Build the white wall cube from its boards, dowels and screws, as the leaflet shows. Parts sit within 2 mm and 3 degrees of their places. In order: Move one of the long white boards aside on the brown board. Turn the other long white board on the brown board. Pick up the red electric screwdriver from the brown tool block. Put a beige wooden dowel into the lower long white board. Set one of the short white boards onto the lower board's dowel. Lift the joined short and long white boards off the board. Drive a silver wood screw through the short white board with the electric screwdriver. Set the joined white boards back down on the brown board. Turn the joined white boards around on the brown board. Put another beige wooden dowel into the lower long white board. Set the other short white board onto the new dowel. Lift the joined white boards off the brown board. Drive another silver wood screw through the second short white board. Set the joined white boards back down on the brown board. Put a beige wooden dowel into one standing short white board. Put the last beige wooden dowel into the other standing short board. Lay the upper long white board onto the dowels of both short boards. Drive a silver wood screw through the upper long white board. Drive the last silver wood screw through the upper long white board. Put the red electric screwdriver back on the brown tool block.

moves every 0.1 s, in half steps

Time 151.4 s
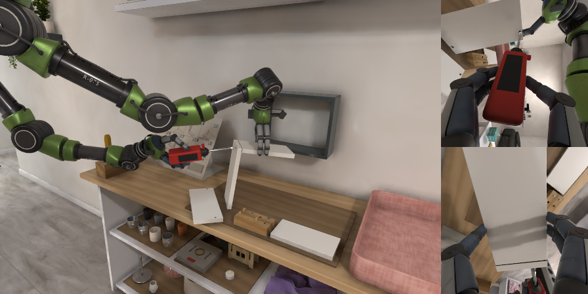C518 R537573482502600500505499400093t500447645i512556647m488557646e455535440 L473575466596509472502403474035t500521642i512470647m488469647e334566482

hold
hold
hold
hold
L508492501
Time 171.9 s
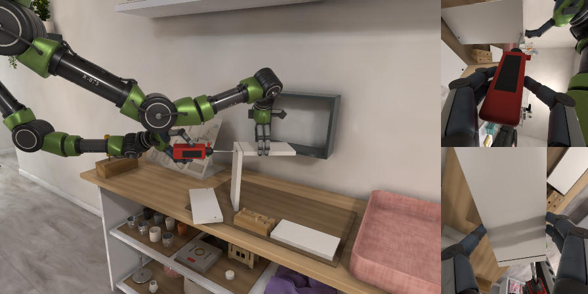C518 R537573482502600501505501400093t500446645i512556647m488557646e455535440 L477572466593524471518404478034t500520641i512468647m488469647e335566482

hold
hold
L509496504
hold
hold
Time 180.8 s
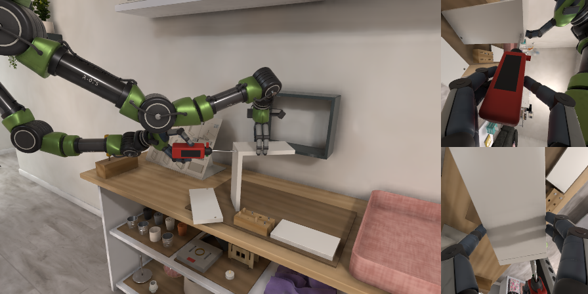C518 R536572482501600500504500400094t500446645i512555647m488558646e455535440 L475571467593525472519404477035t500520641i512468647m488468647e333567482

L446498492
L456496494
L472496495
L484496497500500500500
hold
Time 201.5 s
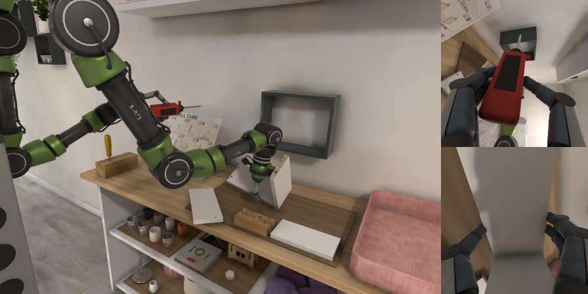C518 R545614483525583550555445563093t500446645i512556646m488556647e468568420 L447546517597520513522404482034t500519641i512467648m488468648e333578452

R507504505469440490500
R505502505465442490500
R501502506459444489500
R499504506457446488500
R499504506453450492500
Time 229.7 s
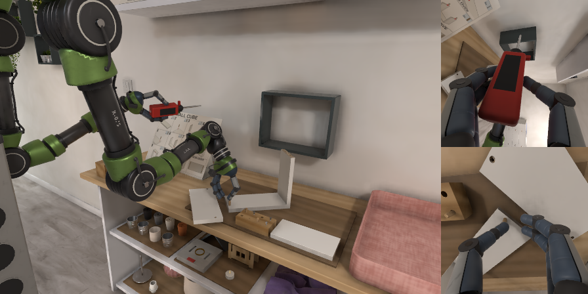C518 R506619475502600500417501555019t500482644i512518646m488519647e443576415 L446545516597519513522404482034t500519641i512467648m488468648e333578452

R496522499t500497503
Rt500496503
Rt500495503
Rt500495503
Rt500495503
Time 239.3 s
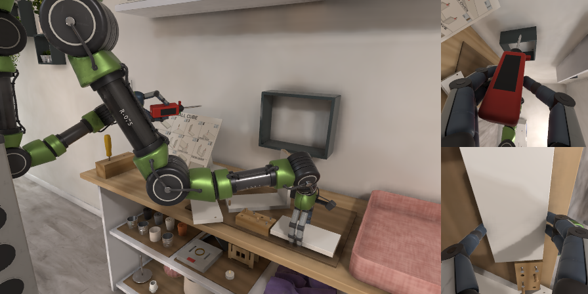C518 R565623429500600500444500417093t500446645i512556647m488556647e469570402 L447546516597520513522404482034t500519641i512467648m488468648e333578452

R498454500
R498468498
hold
hold
hold
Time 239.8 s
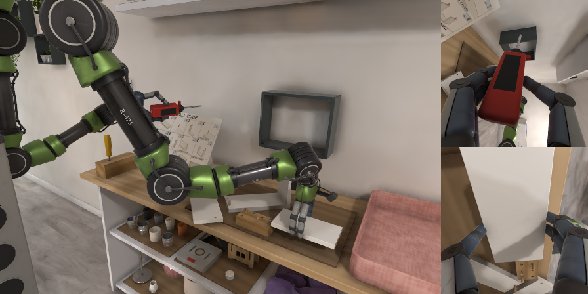C518 R565617429500600500444500417093t500446645i512556647m488556647e470570402 L447546516597520513522404482034t500519641i512467648m488468648e333578452

hold
L501498494508502501500
L508500489519506505500
L522504480536510513500
L534508471554516518500
L543510465565520522500
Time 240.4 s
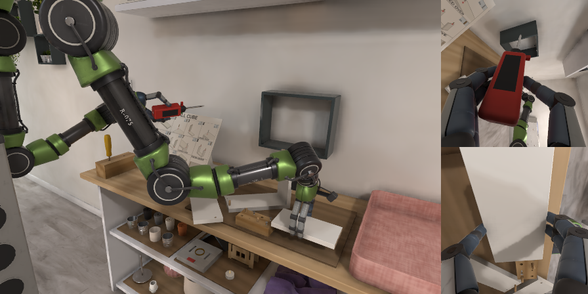C518 R565617429500600500444500417093t500446645i512556647m488556647e470570402 L450546514597523513526410466034t500519641i512467648m488468648e335578454

L547512462573526525500
L550512460577528526500
L550512458579530526500
L550512458577532526500
L548510458577534526500
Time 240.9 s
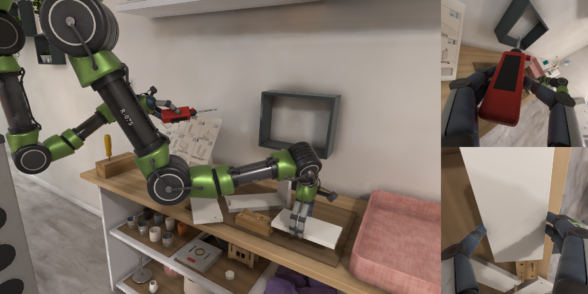C518 R565617429500600500444500417093t500446645i512556647m488556647e470570402 L461550506594534510528444422034t500519641i512467648m488468648e344578463

L550510458575536526500
L550510458575538524500
L550510458573540523500
L550510458573542523500
L550510458571544523500
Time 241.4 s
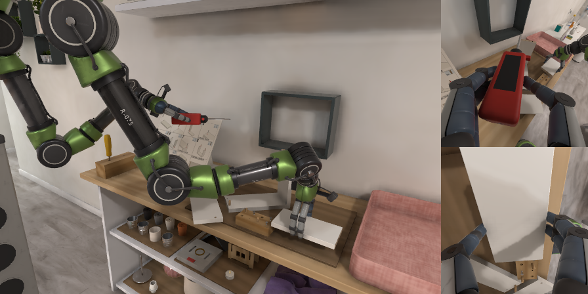C518 R565617429500600500444500417093t500446645i512556647m488556647e470570402 L472553498589545506509495401034t500519641i512467648m488468648e359575472

L550510458571544521500
L550510458569546521500
L551510456570546519500
L552512457571546515500
L553514455572546509500
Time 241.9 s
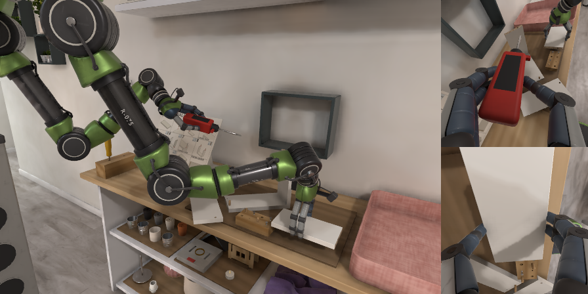C518 R565617429500600500444500417093t500446645i512556647m488556647e470570402 L482556489584554504477542412034t500519641i512467648m488468648e376570475

L553514453573546503500
L553514453574546497500
L551512454572548497500
L548512458572548497500
L546510459571550501500
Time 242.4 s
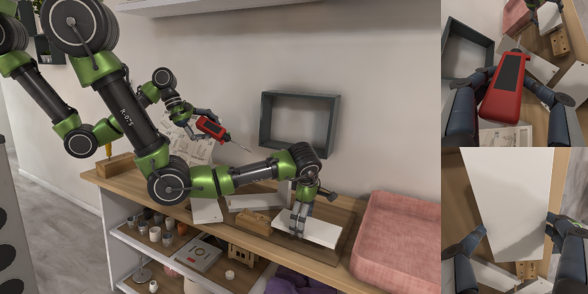C518 R565617429500600500444500417093t500446645i512556647m488556647e470570402 L494559481585552503455577454034t500519641i512467648m488468648e385566470

L546512461570552504500
L546510461568554508500
L546510461567554512500
L546508461564554518500
L546508461561556521500
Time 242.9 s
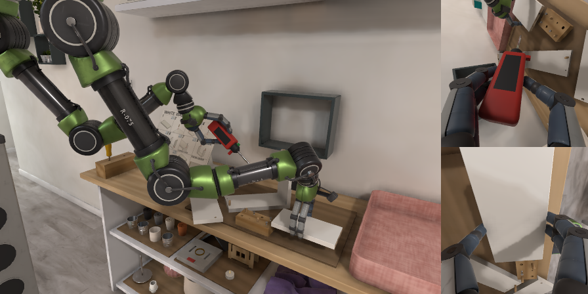C518 R565617429500600500444500417093t500446645i512556647m488556647e470570402 L504563473582557497444582512034t500519641i512467648m488468648e394561465

L546508461558556529500
L547508462555558532500
L548506460552558536500
L550506458550560537500
L550508458547562533500
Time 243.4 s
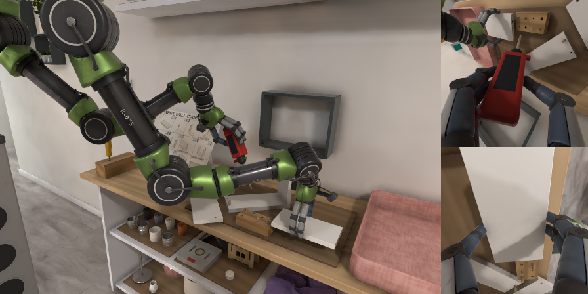C518 R565617429500600500444500417093t500446645i512556647m488556647e470570402 L514565465565576492444555562034t500519641i512467648m488468648e408549459

L550508458546566527500
L548510458544570518500
L548510458543572512500
L548512460539574507500
L547514462535572506500
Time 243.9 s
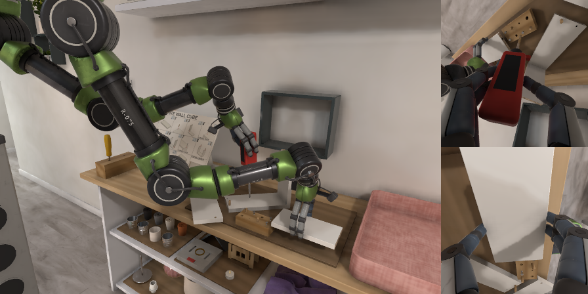C518 R565617429500600500444500417093t500446645i512556647m488556647e470570402 L524569457549587490476524594034t500519641i512467648m488468648e417537453

L538522468530560505500
L529530475522546502500
L515530484512528500500
L506526491
L499514496502506498500
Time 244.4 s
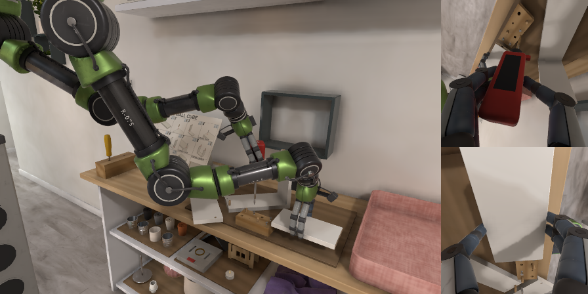C518 R565617429500600500444500417093t500446645i512556647m488556647e470570402 L531574452543590489506509599034t500519641i512467648m488468648e420533450

L496506499
hold
hold
hold
L496500499498500500500
L496506499496500501500
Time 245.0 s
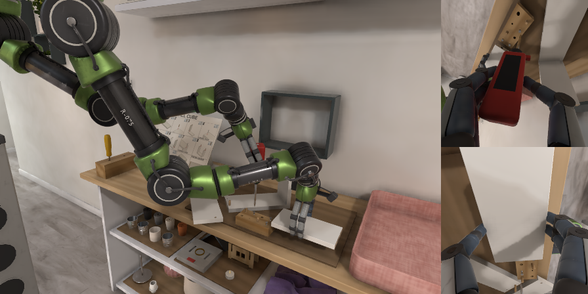C518 R565617429500600500444500417093t500446645i512556647m488556647e470570402 L531576452543589489507509599034t500519641i512467648m488468648e419534450

L494514501494500501500
L494518501494500501500
L494518501
L496512501
L496504499
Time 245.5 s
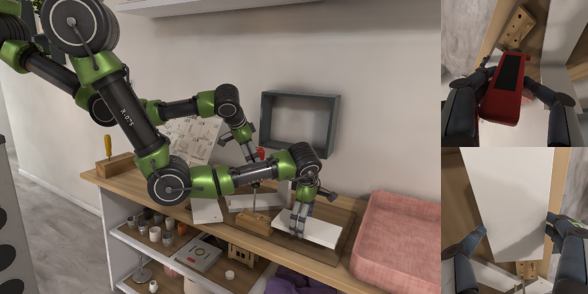C518 R565617429500600500444500417093t500446645i512556647m488556647e470570402 L531580452542589486507512599034t500519641i512467648m488468648e419534451

hold
hold
L494498499
hold
L494502501
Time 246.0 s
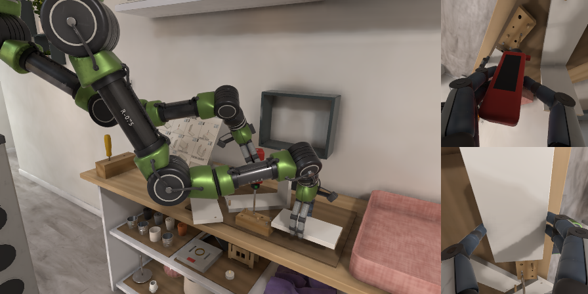C518 R565617429500600500444500417093t500446645i512556647m488556647e470570402 L530580452542589486507512599034t500519641i512467648m488468648e419534451

L496504499
L496506499
L496506499
hold
hold
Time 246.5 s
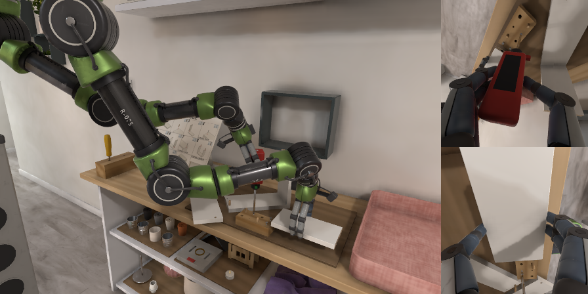C518 R565617429500600500444500417093t500446645i512556647m488556647e470570402 L531581452543589486507512599034t500519641i512467648m488468648e419534451

hold
hold
hold
L494496499
L494488499
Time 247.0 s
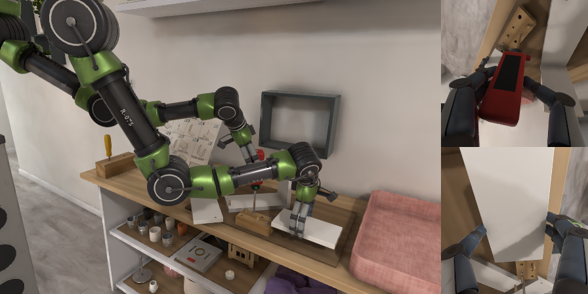C518 R565617429500600500444500417093t500446645i512556647m488556647e470570402 L530581452543589486507512599034t500519641i512467648m488468648e419534451

L496476499
L496462499
L496450499
R496496499 L496444501
L497440508
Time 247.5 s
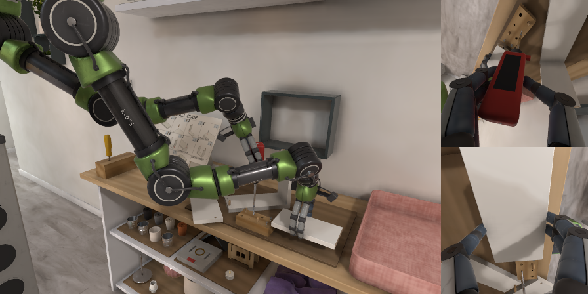C518 R565617429500600500444500417093t500446645i512556647m488556647e470570402 L530574452543589486507512599034t500519641i512467648m488468648e419534451

L498440514
L496450520
L496460522
hold
hold
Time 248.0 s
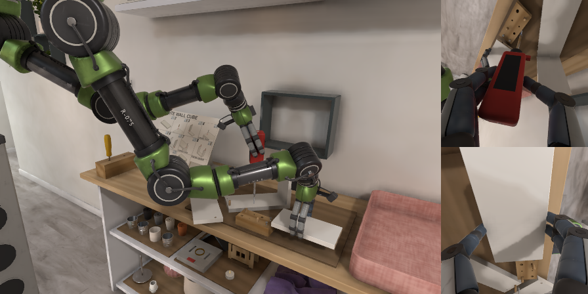C518 R565617429500600500444500417093t500446645i512556647m488556647e470570402 L530566456543589486507512599034t500519641i512467648m488468648e420532453

hold
hold
L493496503496492499500
L489496506490482498500
L482498511480464498500
L477500514472450497500
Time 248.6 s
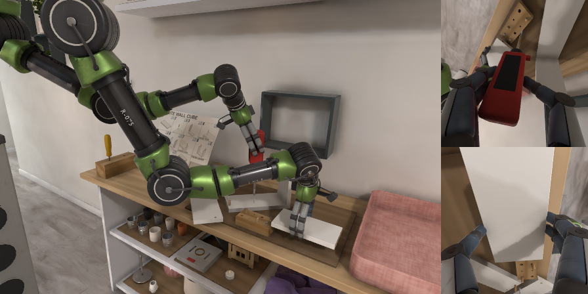C518 R565617429500600500444500417093t500446645i512556647m488556647e470570402 L530566457544589485499517599034t500519641i512467648m488468648e420533453

L472500517464438498500
L470500519460430497500
L468502519456428498500
L468502521454428498500
L470502521452430497500
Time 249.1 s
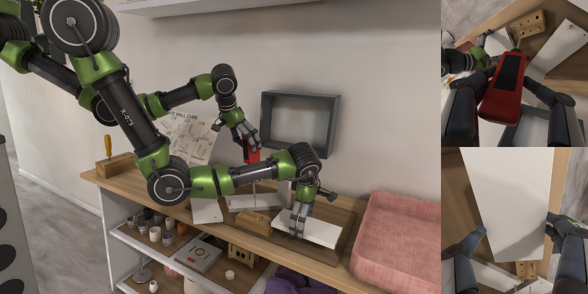C518 R565617429500600500444500417093t500446645i512556647m488556647e470570402 L525567460553583484458542580034t500519641i512467648m488468648e419536457

L470502521450430497500
L468502521448432495500
L468502521447434490500
L468504521445436488500
L468504521443438488500
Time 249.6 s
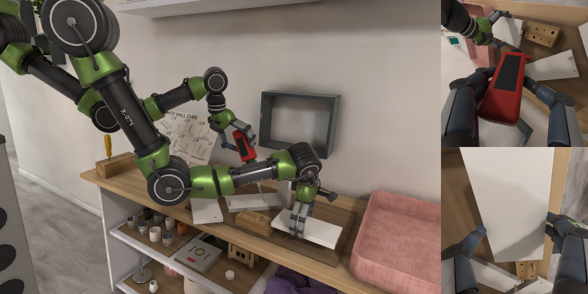C518 R565617429500600500444500417093t500446645i512556647m488556647e470570402 L520568464565574484433566534034t500519641i512467648m488468648e413543463

L468504521441438491500
L468502521438440497500
L470502521437442503500
L470502519436444507500
L470502519434446506500
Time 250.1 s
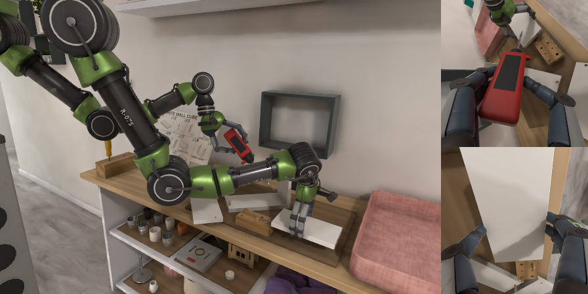C518 R565617429500600500444500417093t500446645i512556647m488556647e470570402 L515569468573566484432569475034t500519641i512467648m488468648e406551469

R496494501500500498500t500542494i500465497m500464497 L470502521434446506500
R493482505502498490500 L468502521432448504500
R490464512504492480500 L468502521431448502500
R486440522506484465500 L468502521431448500500
R483422529507474448500 L468502521429448499500
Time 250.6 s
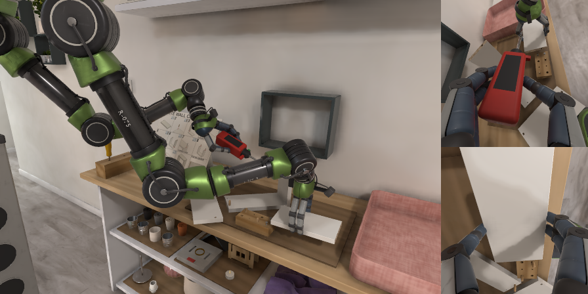C518 R564613431508600501447506415093t500446645i512556647m488556647e465572402 L510570473577561482449543426034t500519641i512467648m488468648e396558474

R480414535509466437500 L468502521429450499500
R477416537507460428500 L468504521429452497500
R478426535506460424500 L470504519427454497500
R480436535504460421500 L470502519427456497500
R480448533502464421500 L470502521425456499500
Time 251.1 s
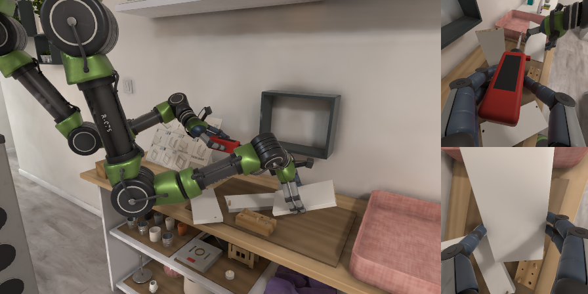C518 R562598438551585514479528406093t500446645i512556647m488556647e447577400 L504571477584552482479499402034t500519641i512467648m488468648e383566475

R482456533500468421500 L470502521425458499500
R482464531498476420500 L470504521423460498500
R482472531496482422500 L470504519423462498500
R483480529493488424500 L470504521423462498500
R485486530491494427500 L470504521423464498500
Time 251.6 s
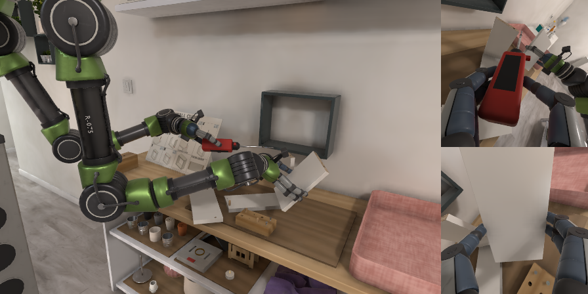C518 R560590446584548525512528405093t500446645i512556647m488556647e431578397 L499572481589542481505449414034t500519641i512467648m488468648e370572472

R485492528486500432500 L470504519423466498500
R487496526481506436500 L472504517427470497500
R488502524478510441500 L477504514441476498500
R488504522477512447500 L482502511458484498500
R491504519479510460500 L489500506476490500500
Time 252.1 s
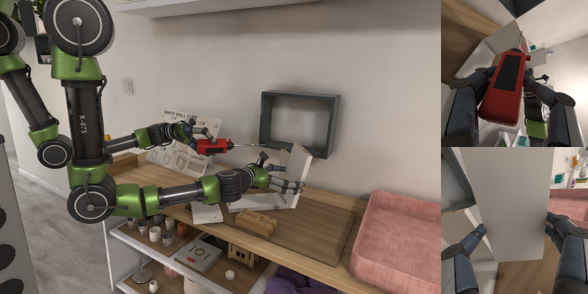C518 R558589451598511518517510402093t500446645i512556647m488556647e425578395 L495573484593533482519417448034t500519641i512467648m488467648e361575469

R491502515483508471500
R495500507489506484500
hold
L496496497500500498500
hold
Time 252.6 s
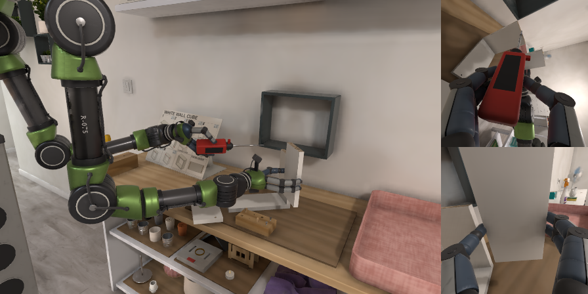C518 R558590453599499514514500401093t500446645i512556647m488556647e426578395 L494573485593532482520414453034t500519641i512467648m488467648e360576468

hold
L496498499
hold
hold
R496496501
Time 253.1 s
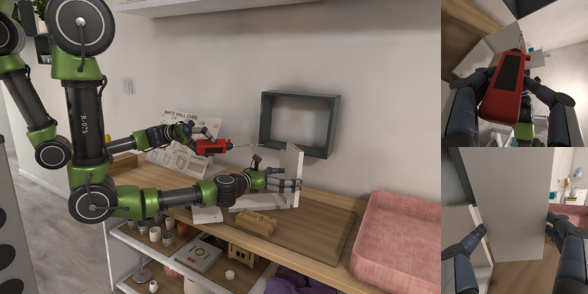C518 R558590453599499514514500401093t500446645i512556647m488556647e426578395 L494573485593531482520414453034t500519641i512467648m488467648e360576468

hold
L496498499
R496496499
hold
hold
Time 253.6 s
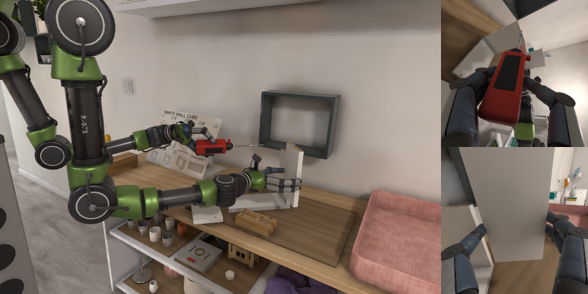C518 R557589453599499514514500401093t500446645i512556647m488556647e425578395 L494573485593531482520414453034t500519641i512467648m488467648e360576468

B500501500
B498507500
B495519500
B491533500
B488545501
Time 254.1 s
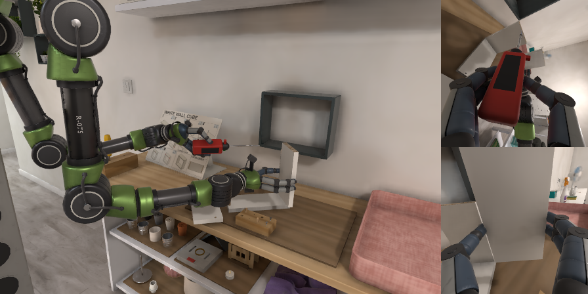C518 R552590455599500514514501401093t500446645i512556647m488556647e418578397 L489574486593532482520414453034t500519641i512467648m488468648e353576470

B486554501
B484560501
B484562500
L502498498 B484560500
B485555500
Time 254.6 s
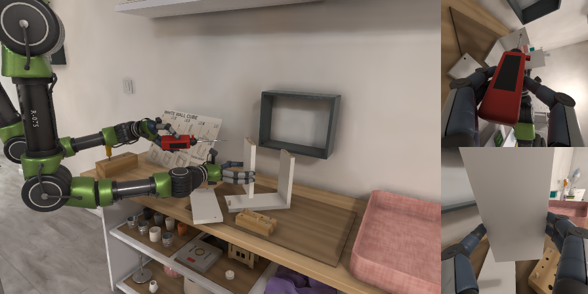C518 R521589466599499514514500401093t500446645i512556647m488556647e389578407 L457573498593531482519414453034t500519641i512467648m488467648e323576481

B487547501
B490537501
B494524500
B497511500
hold
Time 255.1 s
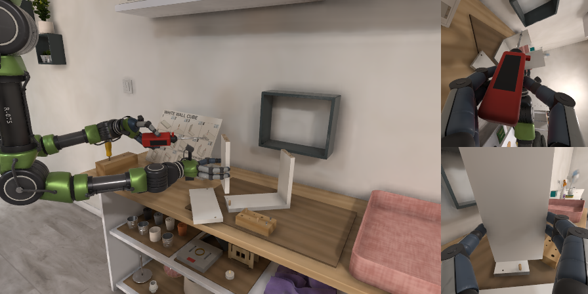C518 R503589472599499514514500401093t500446645i512556647m488556647e373578413 L440573504593531482519414453034t500519641i512467648m488467648e307576487

hold
hold
hold
hold
hold
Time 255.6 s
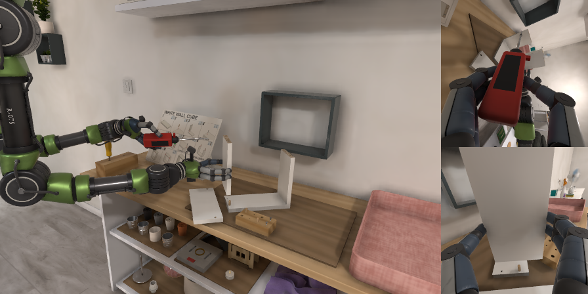C518 R505589472599499514514500401093t500446645i512556647m488556647e373578413 L441573504593531482520414453034t500519641i512467648m488467648e307576486

hold
hold
hold
hold
hold
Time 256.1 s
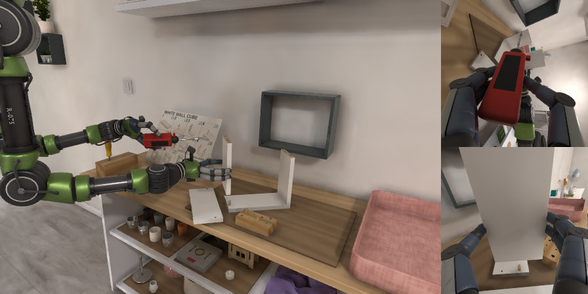C518 R505590472599500514514500401093t500446645i512556647m488556647e373578413 L442573504593531482520414453034t500519641i512467648m488467648e307576486

hold
R500502510
R505508519
R508520532
R510530536
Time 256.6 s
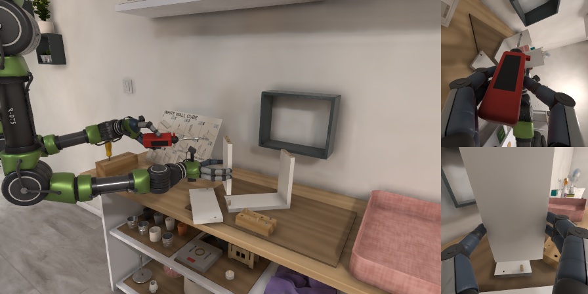C518 R506591474599499514514500401093t500446645i512556647m488556647e375578414 L441573504593531482520414453034t500519641i512467648m488467648e307576486

R508538532
R506538523
R501532514
R499522506
hold
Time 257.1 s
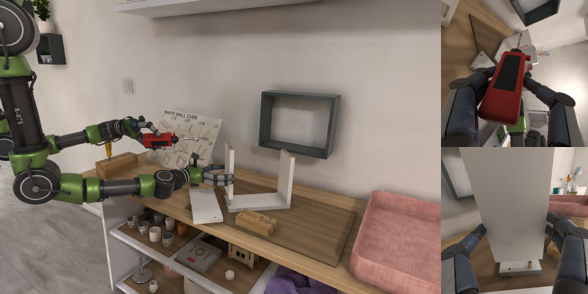C518 R507598479599499514514500401093t500446645i512556647m488556647e379578416 L442573504593531482520414453034t500519641i512467648m488467648e307576486

R496504499
hold
hold
hold
R498500500
R498504500
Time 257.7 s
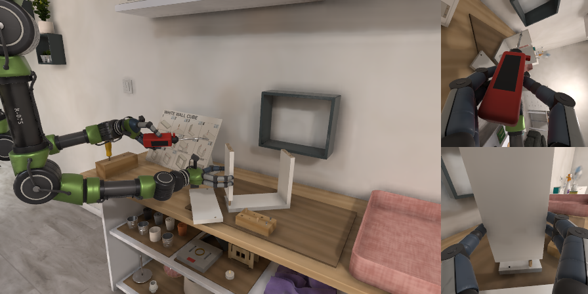C518 R507599479599499514514500401093t500446645i512556647m488556647e379578416 L441573504593531482520414453034t500519641i512467648m488467648e307576486

R498508498500498500500
R498512498
R498512498
R498512500
R498510500
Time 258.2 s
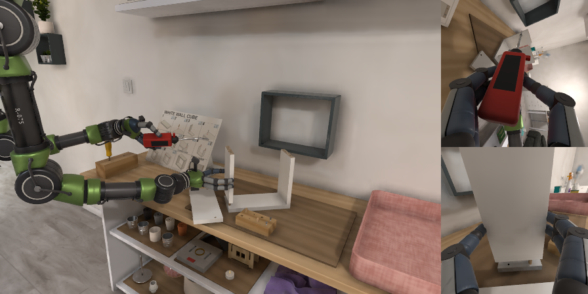C518 R507602479599500515515500401093t500446645i512556647m488556647e380578416 L441573504593531482520414453034t500519641i512467648m488467648e307576486

R498510500
R498508500
R496508499
hold
hold
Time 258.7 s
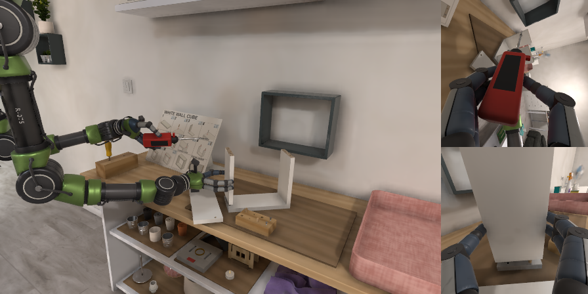C518 R507603479599499515515500401093t500446645i512556647m488556647e381578417 L441573504593531482520414453034t500519641i512467648m488467648e307576486

hold
hold
hold
R498506498
R498510498
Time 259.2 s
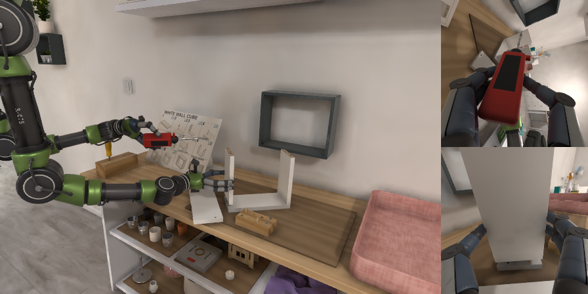C518 R507603479599499515515500401093t500446645i512556647m488556647e381578417 L441573504593531482520414453034t500519641i512467648m488467648e307576486

R498514498
R496518499
R496522499
R496526497
R498530498
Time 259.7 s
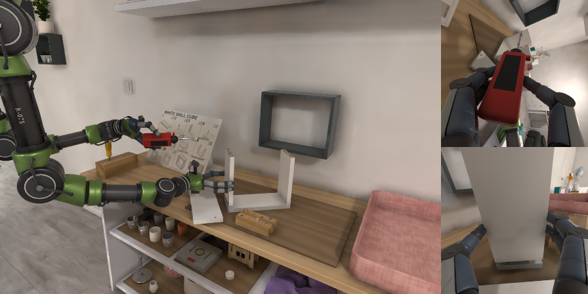C518 R507605479599498515515499401093t500446645i512556647m488556647e382578417 L441573503593531482520414453034t500519641i512467648m488467648e307576486

R498532498
R496536497
R496538497
R496542497
R496544497
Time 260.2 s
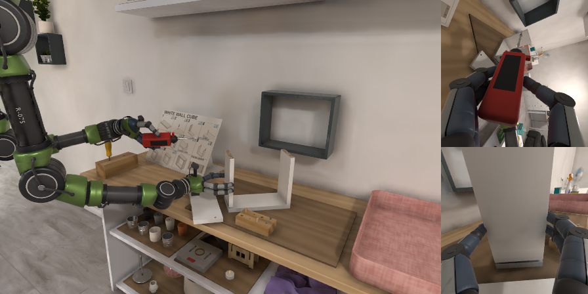C518 R507606479599497515515499401093t500446645i512556647m488556647e383578418 L441573503593531482519414453034t500519641i512467648m488467648e307576487

R496544497
R496544497
hold
hold
hold
